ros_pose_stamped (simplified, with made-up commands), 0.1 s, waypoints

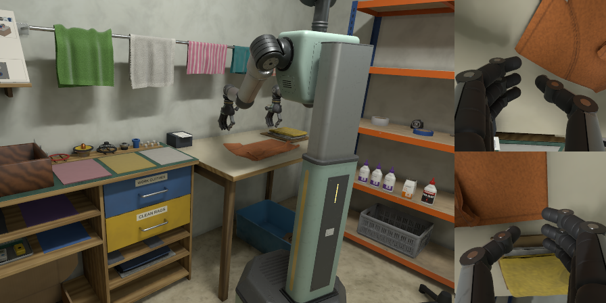R 701 -293 878, 0 1 -100, 96 27 0, 26, tips 0 -22 144, 23 23 147, 0 22 147, -23 24 147. L 687 73 875, 0 1 -100, -96 -28 0, 18, tips 0 16 142, 23 -20 145, 0 -20 145, -23 -19 145. Base. Camera -973 927 1286, 85 -44 -29, -45 -89 6
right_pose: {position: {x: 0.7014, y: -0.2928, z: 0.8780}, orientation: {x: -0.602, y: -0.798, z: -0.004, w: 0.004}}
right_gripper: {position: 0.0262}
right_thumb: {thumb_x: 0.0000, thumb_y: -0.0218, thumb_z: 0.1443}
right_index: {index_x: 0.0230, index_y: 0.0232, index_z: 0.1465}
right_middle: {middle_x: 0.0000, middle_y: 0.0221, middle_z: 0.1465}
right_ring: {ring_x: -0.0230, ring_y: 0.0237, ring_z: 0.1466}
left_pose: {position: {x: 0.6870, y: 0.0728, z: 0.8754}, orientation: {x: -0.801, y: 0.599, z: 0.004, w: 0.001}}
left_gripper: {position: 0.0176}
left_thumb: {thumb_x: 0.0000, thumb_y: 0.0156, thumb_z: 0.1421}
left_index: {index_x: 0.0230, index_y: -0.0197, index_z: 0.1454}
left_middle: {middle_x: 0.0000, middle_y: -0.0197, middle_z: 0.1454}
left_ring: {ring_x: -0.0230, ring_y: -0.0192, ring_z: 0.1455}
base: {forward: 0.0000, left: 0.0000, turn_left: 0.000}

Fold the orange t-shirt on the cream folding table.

right_pose: {position: {x: 0.7139, y: -0.2946, z: 0.8800}, orientation: {x: -0.592, y: -0.806, z: -0.006, w: 0.001}}
right_gripper: {position: 0.0254}
right_thumb: {thumb_x: 0.0000, thumb_y: -0.0220, thumb_z: 0.1446}
right_index: {index_x: 0.0230, index_y: 0.0223, index_z: 0.1464}
right_middle: {middle_x: 0.0000, middle_y: 0.0213, middle_z: 0.1465}
right_ring: {ring_x: -0.0230, ring_y: 0.0229, ring_z: 0.1465}
left_pose: {position: {x: 0.6969, y: 0.0612, z: 0.8774}, orientation: {x: -0.806, y: 0.592, z: 0.004, w: -0.001}}
left_gripper: {position: 0.0167}
left_thumb: {thumb_x: 0.0000, thumb_y: 0.0136, thumb_z: 0.1421}
left_index: {index_x: 0.0230, index_y: -0.0177, index_z: 0.1454}
left_middle: {middle_x: 0.0000, middle_y: -0.0177, middle_z: 0.1454}
left_ring: {ring_x: -0.0230, ring_y: -0.0172, ring_z: 0.1455}
base: {forward: -0.0007, left: -0.0006, turn_left: 0.000}
